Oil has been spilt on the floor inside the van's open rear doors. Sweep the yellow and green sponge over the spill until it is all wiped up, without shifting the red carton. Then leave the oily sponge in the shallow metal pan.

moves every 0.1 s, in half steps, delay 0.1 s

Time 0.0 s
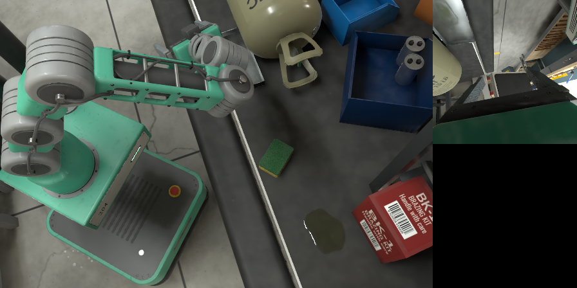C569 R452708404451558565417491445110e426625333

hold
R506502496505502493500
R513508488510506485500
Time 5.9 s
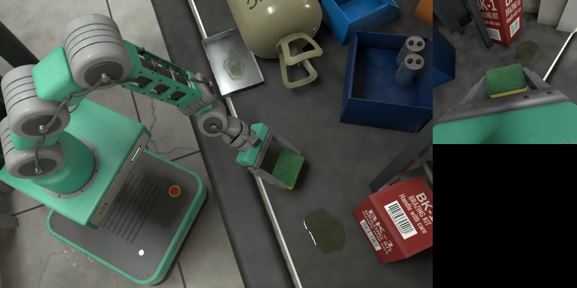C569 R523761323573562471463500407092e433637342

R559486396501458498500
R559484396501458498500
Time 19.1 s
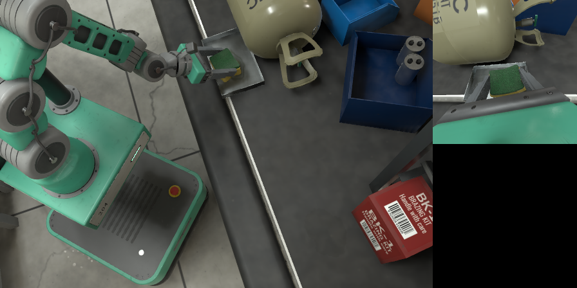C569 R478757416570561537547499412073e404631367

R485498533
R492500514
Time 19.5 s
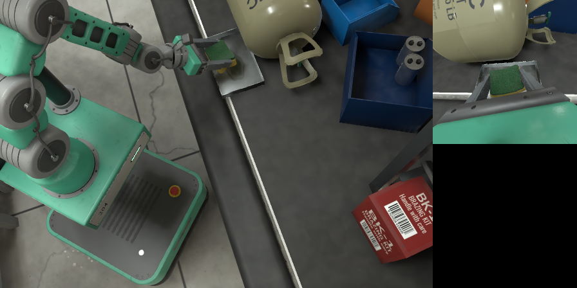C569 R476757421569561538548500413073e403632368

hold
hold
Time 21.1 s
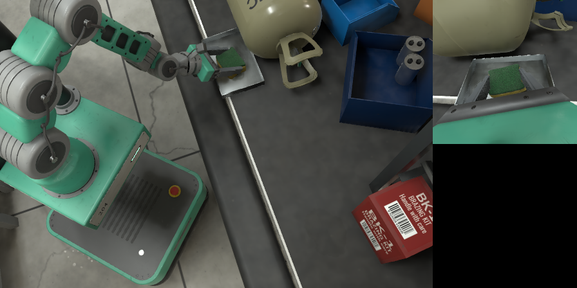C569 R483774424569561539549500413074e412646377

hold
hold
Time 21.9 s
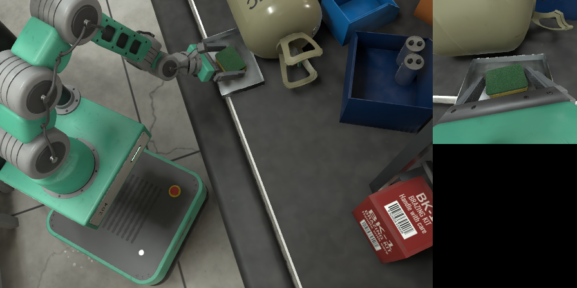C569 R483774424568562539549500413106e412646377

hold
R496486499
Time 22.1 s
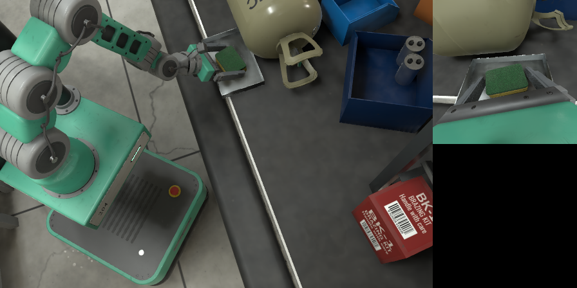C569 R483774424568562539549500413106e412646377

R491470495
R484448492
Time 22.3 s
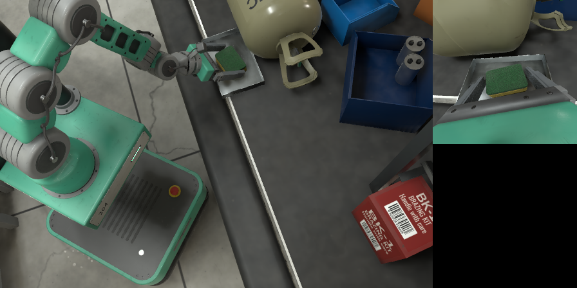C569 R482771424568562539549500413106e411643375

R475436486
R465422480
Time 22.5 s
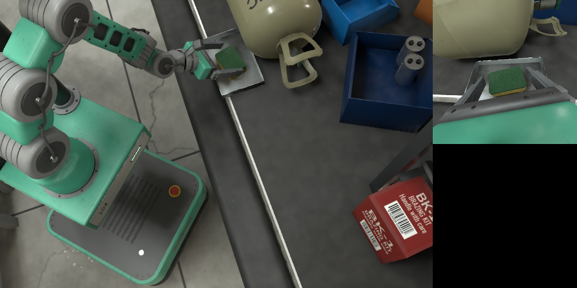C569 R480765423568562539549500413106e408638372

R456422475
R455424472499500502500
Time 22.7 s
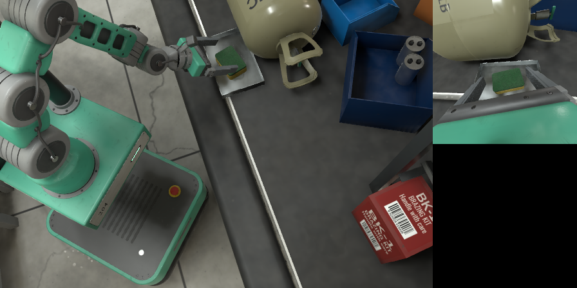C569 R476757420568562539549500413106e403631367

R456434475
R465448478
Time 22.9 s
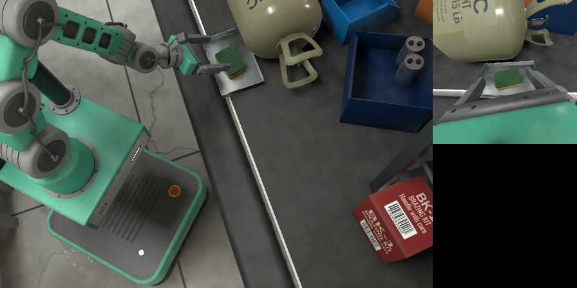C569 R471750418568562539550500413106e398625362

R475466486
R486480492
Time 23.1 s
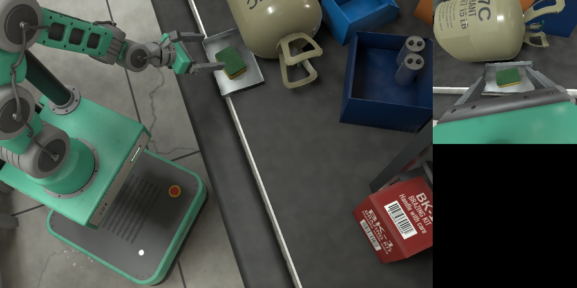C569 R469746416568562539550500413106e395623358

R491490495
Re499492502
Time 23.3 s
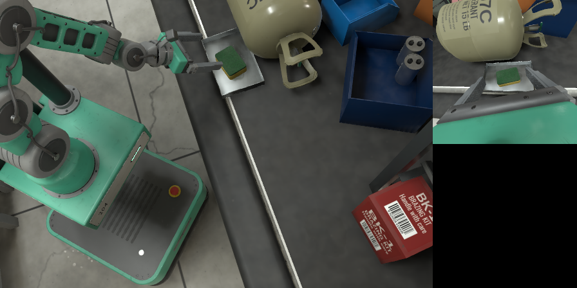C569 R468745416568563539549500413106e394622357

hold
hold
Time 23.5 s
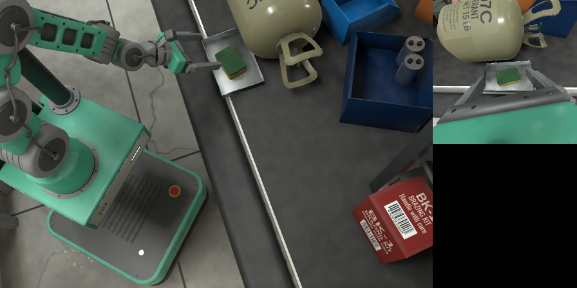C569 R467745416568562539549500413106e394621357

hold
hold
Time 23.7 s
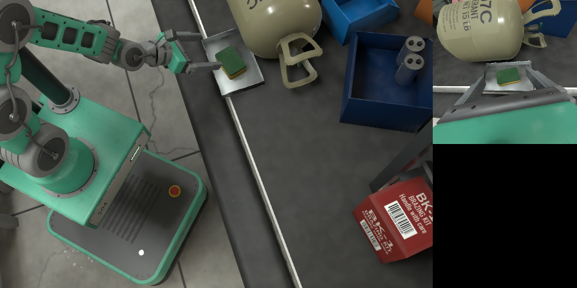C569 R467745416568563539549500413106e395621358

hold
hold
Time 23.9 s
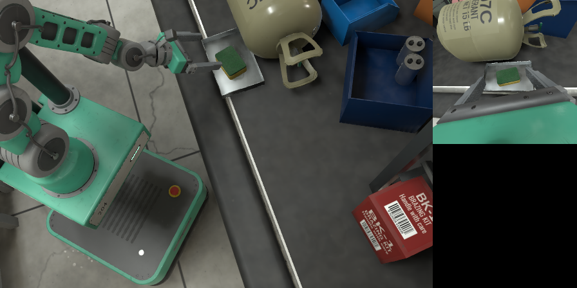C569 R467745416568563539549500413106e395621358

hold
hold
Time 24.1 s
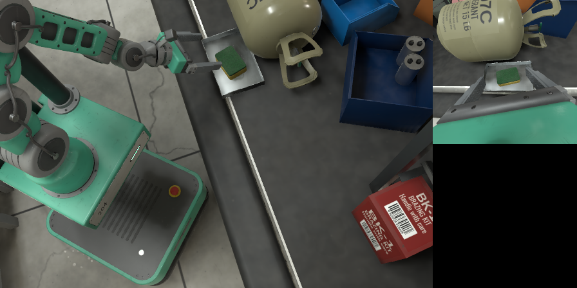C569 R467745416568563539549500413106e395621358

hold
hold
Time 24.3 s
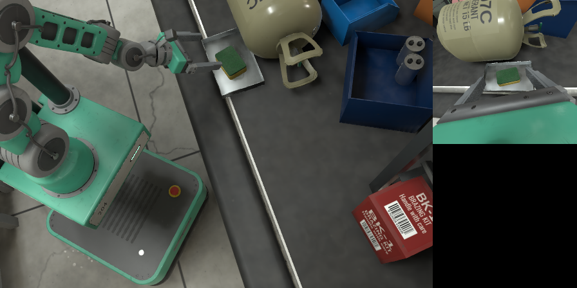C569 R467745416568563539549500413106e395621358

hold
hold
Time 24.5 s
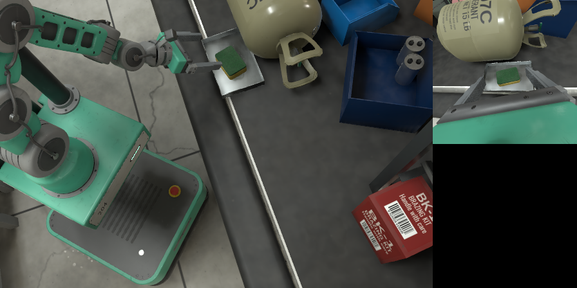C569 R467745416568563539549500413106e395621358

hold
hold
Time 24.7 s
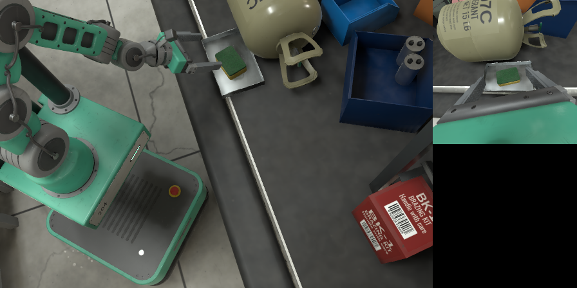C569 R467745416568563539549500413106e395621358

hold
hold
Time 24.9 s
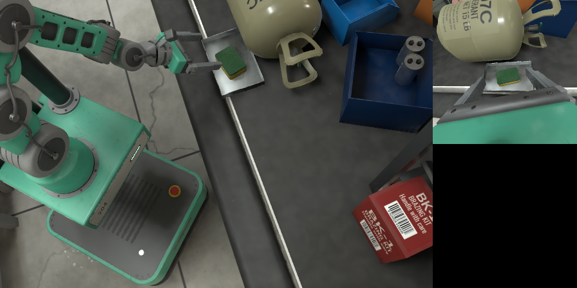C569 R467745416568563539549500413106e395621358

done
